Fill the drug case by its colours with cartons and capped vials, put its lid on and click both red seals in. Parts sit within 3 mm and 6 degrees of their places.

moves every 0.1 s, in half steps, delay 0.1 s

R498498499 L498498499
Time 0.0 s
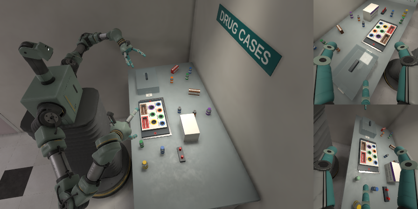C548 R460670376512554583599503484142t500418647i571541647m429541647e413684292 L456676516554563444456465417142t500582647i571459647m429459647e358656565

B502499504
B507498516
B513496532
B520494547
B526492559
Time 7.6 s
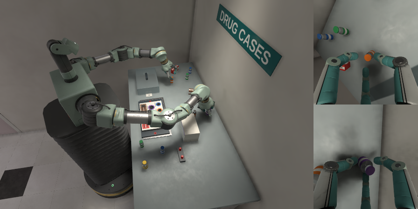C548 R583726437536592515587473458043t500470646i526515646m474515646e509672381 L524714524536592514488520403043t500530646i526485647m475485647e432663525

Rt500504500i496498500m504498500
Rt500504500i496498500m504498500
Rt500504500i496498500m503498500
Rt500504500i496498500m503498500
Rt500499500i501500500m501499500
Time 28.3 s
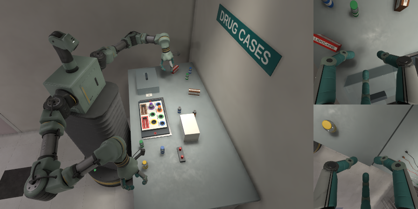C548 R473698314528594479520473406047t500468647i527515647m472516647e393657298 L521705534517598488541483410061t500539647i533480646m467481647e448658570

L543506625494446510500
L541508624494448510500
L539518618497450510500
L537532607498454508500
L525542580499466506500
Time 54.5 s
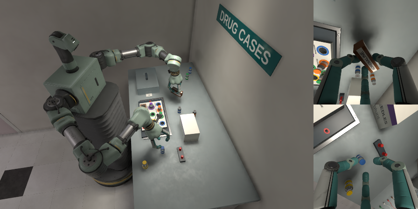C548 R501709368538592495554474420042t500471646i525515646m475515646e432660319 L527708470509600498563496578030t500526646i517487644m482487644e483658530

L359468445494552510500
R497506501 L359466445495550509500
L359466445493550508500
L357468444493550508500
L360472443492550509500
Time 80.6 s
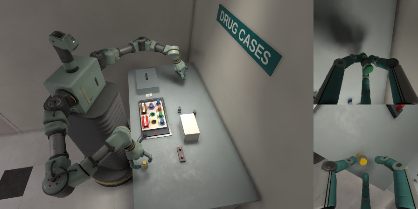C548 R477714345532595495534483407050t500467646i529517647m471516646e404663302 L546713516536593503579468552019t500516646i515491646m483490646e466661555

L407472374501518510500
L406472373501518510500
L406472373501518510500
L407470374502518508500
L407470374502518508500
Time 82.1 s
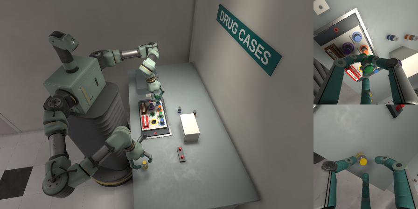C548 R477714345532595495534483407050t500467646i529517647m471516646e404663302 L496700446520598495596481521019t500516646i515491646m483490646e488654516

L464586455
L480574479497504501500t500492497i488506495m512507494
L490546494t500494498i490504496m510506495
L496524500
hold
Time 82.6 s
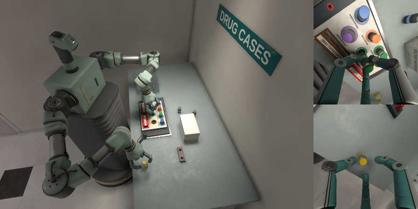C548 R477714345532595495534483407050t500467646i529517647m471516646e404663302 L487714433517598494598484515019t500516646i515491647m482490646e489664506

Lt500493497i490505495
hold
hold
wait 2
R499496506 L499498506
R500496507
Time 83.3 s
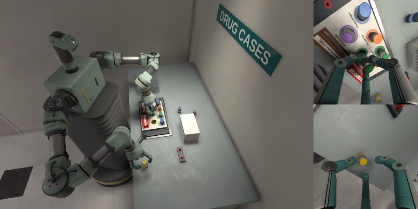C548 R477714345532595495534483407050t500467646i529517647m471516646e404663302 L487716433517598493598484515019t500516647i514491647m482490646e489665506

hold
hold
hold
hold
R496514502 L500502504501500503500
R498530503 L500506507500500504500
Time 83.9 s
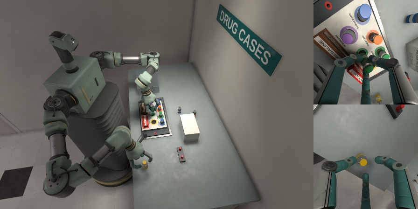C548 R477714345532595495534483407050t500467646i529517647m471516646e405663302 L487716434517598493598484515019t500516647i514491647m482490646e489665507

R498548503 L502510508
R499556502 L501510505
R499552502 L501510503
R499540502 L499508502
R498524503 L500506500
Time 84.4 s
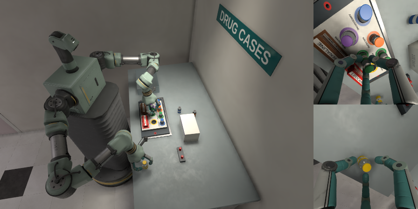C548 R477723345532595495534483407050t500467646i529517647m471516646e405667303 L488718435515599493598486515019t500516647i514491647m482490646e489667508

L499506502499500497500
L498508503496500491500
L494510503495500485500
L490514506494500483500
L490516506494500483500
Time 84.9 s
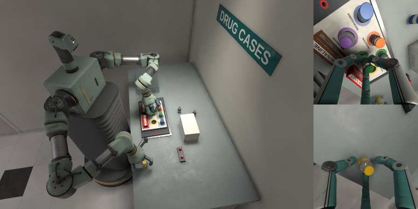C548 R477726345532595495534483407050t500467646i529517647m471516646e404669303 L488720435520598492597482515019t500516647i514491647m482490646e488668508

L491516504494500487500e498506508
L494516503494500490500e499500506
Li491506495m511505495
L496506502
hold
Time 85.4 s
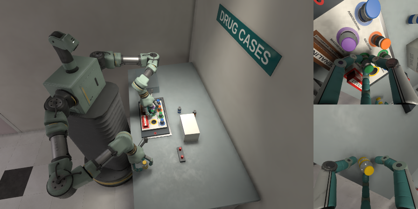C548 R477726346532595495534483407050t500467646i529517647m471516646e404669303 L487723435527596488595475516019t500516647i515491647m482490646e488669509

hold
hold
R499498502t500503500i496498500m503498500 L498498503t500495498i493504497m508504497
R499500502t500504500i496497500m504498500 Lt500498499i498501499m503501499
Ri496497500m504498500 Lt500501500i501500500m499500500
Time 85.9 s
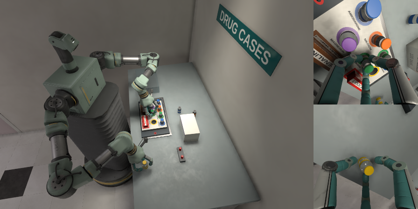C548 R477726346532595495534483407049t500468646i528516647m472516646e404669303 L486723435528595488595474516019t500516647i515491647m483490646e488669509

Rt500504500i496497500m504498500 Lt500502500i502499500m498499500
Rt500504500i495498500m504498500 L499498502t500503500i503498500m497498500
Rt500504500i495498500m504498500 L499494502t500504500i504498500m497498500
Rt500504500i495498500m504498500 L499476502t500511500i509495500m492495500
Rt500504500i495497500m504498500 L499452502t500509500m495497500
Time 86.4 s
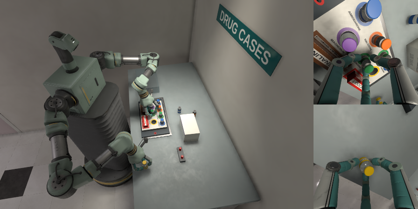C548 R477726346532595495534483407034t500475646i521512647m478513646e404669303 L487723435527595488595475516029t500521647i519489647m479488646e488669510

Rt500504501i495497500m504498500 L498416503m497498500
R497494501t500499500i499499499m501500499 L497386510
R498478503t500503498i494496496m506497497 L491372534
R500460512500498500500t500508496i488493494m511494495 L488376565501500503500
R505442538501496503500t500511495i486492493m514492493 L482404601500500507500
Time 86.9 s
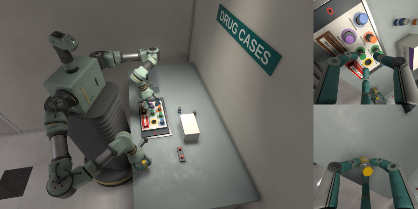C548 R477725345532595495534484407029t500477646i518510646m480512646e404669303 L486706437528595488595474516042t500529647i526485647m474485647e489658510

R511436572499492506500i487493494m513492494 L478436628499502509500
R518448603499488509500t500510496 L476468648501502510500
R521462626498486511500 L475486657501502510500
R522476636499486513500i489493495 L474496659501500510500
R525480640499484513500 L472498658501500510500
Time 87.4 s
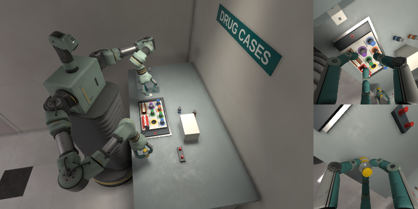C548 R480716361528596497540485410027t500477646i517510646m480511646e416664308 L482696462522597488597480515042t500529647i526485647m474485647e481651534

R524482641499484513500 L471500657501500510500
R523484643500484512500e613494599 L471498657501500510500
R523484643500484512500e606494604 L471498657501500510500
R523484643502484513500e599498612 L471498657501500510500
R524484641503482511500 L471498657501502510500
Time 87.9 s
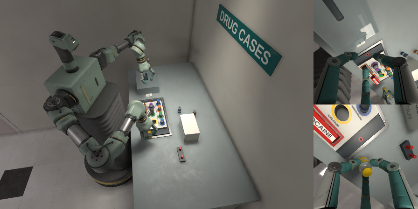C548 R484713388520598499550488414027t500477646i517510646m480511646e438662324 L477696492516598488598486515042t500529647i526485647m474485647e457652563

R523486639503482511500 L472502655501502510500
R522494632503484511500 L473512644501502510500
R519504618501486510500 L476524627502500508500
R512518586 L482536589
R506526552501494503500 L488542551
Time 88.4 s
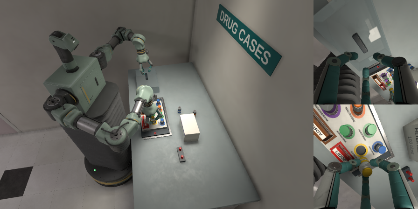C548 R489712413512599501560494420027t500477646i517510646m481511646e453660346 L472699519509599488599492514042t500529647i526485647m474485647e426652580

R503524523 L493532519
R500514507
L497506498
hold
hold
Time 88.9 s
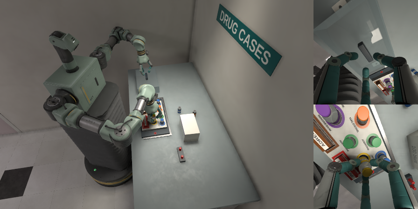C548 R490716418511599502561494421027t500477646i517510646m481511646e456663352 L472704524509599489599493514043t500529647i526485647m474485647e419652582

hold
hold
hold
R498498496 L498496496
R497498494 L497496494
hold
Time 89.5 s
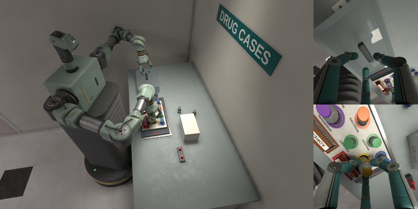C548 R490716418511599502561494421027t500477646i517510646m481511646e456663352 L472704524509599489599493514043t500529647i526485647m474485647e419652582

hold
hold
Ri490493495m513491494
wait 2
R500500500499500502500 L498510499t500505500i504498500m496498500
R502504501 L498524499
R502508501 L498536499m497498500
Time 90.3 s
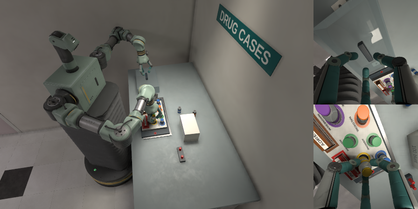C548 R489716418511599502561494421027t500477646i517510646m481510646e456663352 L472704523509599489599493514043t500529647i526485647m474485647e419652582

R500508500499500502500 L497542501
R498508499 L497538501
R498506499 L496530500
R498506499501500498500 L497518498
R501506498500500496500e499514502
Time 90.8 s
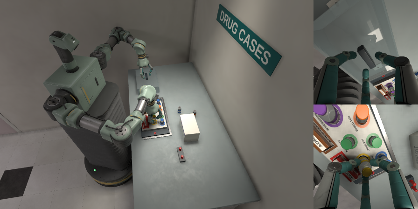C548 R490718418510599501561495421027t500477646i517510646m481510646e456663353 L472712523509599489599493514051t500534647i530483647m471483647e419652582

R497508498502500489500e496518495
R494510499502500485500e491526488
R490514497503500483500e490522485
R488514497503500483500e489526484
R490516497502500485500t499511496i490494496m512491494e491520488
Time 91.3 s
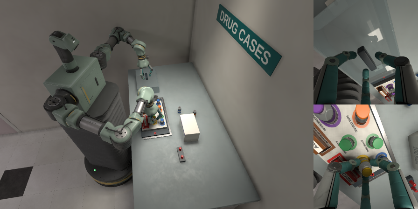C548 R490720418516599502561491421027t500477646i517510646m481510646e455667351 L472713523509599489599493514052t500534647i530483647m471483647e419652582

R491516499503500488500
R494510499
hold
R497500498
hold
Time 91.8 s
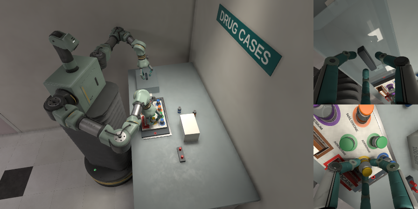C548 R489723418524597503560488421027t500477646i517510646m480510646e454670349 L472713523509599489599493514052t500534647i530483647m471483647e419652582

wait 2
Rt500509497i493495497m509493496 L498498499t500495500i495502500m504502500
Rt500503499i498498499m503498499 Lt500487500i488506500m510506500
R498496499t500499500i501500500m499500500 Lt500487500i488506500m510506500
Rt500498500i502501500m498501500 Lt500488500i489506500m511506500
Rt500497500i503502500m497501500 Lt500494500i494504499m505503500
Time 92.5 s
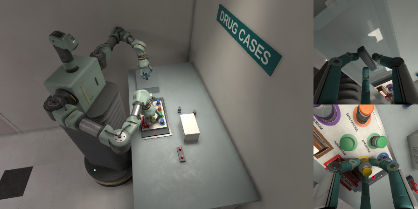C548 R489723418524597503560488421029t500476646i518510646m480511646e454670349 L472713523509599489599493514032t500523647i521488647m478487647e419652582

R498494499t500496500i503502500m497502500 Lt500500499m504503500
R497478498t500492500i508505500m494504500 Lt500491496i490507494m509506495
R497456498t500495500m495504500 Lt500484492i482512489m517511490
R502422492503506499500t500497500i506504500 L498498499t500480491i481513488m519512488
R506400485505514499500 Lt500480490i485513490m514512490
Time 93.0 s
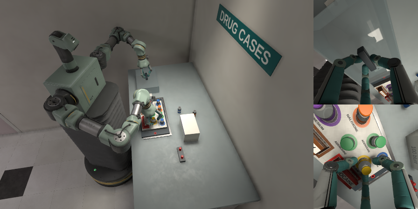C548 R489721418523597503560488421044t500468647i525514646m474514646e454668349 L472713523509599489599493514017t500520647i511491645m488491645e419652582

R513404473509526501500m499501500 Li491513493m508512493
R520422463513536501500e491472476 L497492498t500483491i494513494m504512495
R525450454518544501500e486500473 L498474496t500483492i496513495m503512496
R527472451520548502500 L500450493t500484492i498513495m501512496
R528486449520550502500 L500416479i499513496
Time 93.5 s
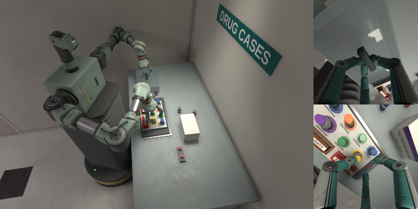C548 R492706413524597505546493412049t500468647i528516646m472516647e453660345 L472713523509599489599493514012t500520647i507491643m492491643e419652582

R527494451520550502500 L502392462i500512497m500511497
R528498449520550502500 L505386433i500512497
R528500449521550503500 L510396404t500482492i499513497m500512497
R528502449520550505500 L514422378e649492437
R528502449520550505500 L517448361t500482491i500513496m499512497
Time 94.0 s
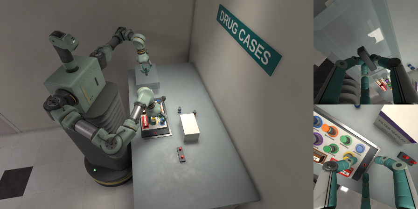C548 R498704404525596510515506401049t500468647i528516646m472516647e449665339 L473696515509599489599493514013t500520647i508492644m491492643e429652579

R528502449520548505500 L517470352i502513497m498511498
R527500451520548505500 L516482347t500483492i503512498m497510499
R527502451520548505500 L515488344i503511498
R527500451519550507500 L516490342m497510498
R527502451519550507500e488528493 L518490343t500484492i502510498
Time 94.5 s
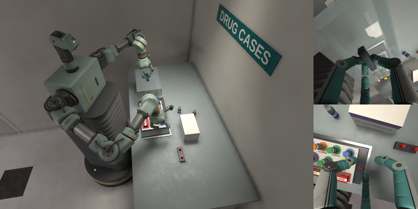C548 R504705395525596515483520403049t500468647i528516646m472516647e445669335 L477690488509599490599493514013t500521647i508492644m491492644e460650561

R527502451519550507500 L518492343i503510498m496509498
R528502449519548507500 L517492345m496509499
R528502449521548508500 L515494344t500483492i502511498m498510499
R527500451521548508500 L517500345t500478489i499514496m501513497
R527500451520548509500e494506494 L515512351t500478488i498515495m502514495
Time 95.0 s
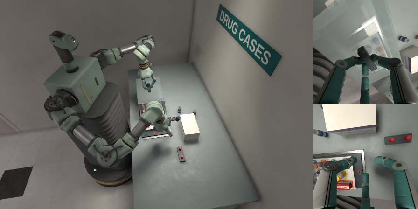C548 R510706386526595519452530417049t500468647i528516646m472516647e443674333 L481689459508599490599493514013t500521647i508492644m490492644e482649532

R527500451520548509500e493500491 L512542373t500479490i499514496m500513496
R528500452520548509500e498500496 L509568401t500480490i500513497m499512497
R527500453520548509500 L505576436
R527500453521548512500 L501566466
R527500453521548512500 L498542487t500482491i502512497m498511498
